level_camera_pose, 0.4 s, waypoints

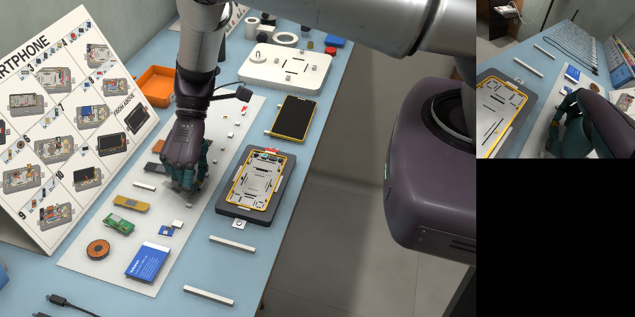R -76 659 660, 11 99 -5, -33 -1 -94, 3, tips 18 33 106, 19 59 108, 7 44 67, -10 40 60, -21 40 54. Camera 674, 0 66 75, 100 -1 0
R481665415511599495467499406003t500500500i500500500m500500500r500500500l500500500

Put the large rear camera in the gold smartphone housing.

R482663416511599495467499406000t500504498i500497498m500500497r500501499l500500499
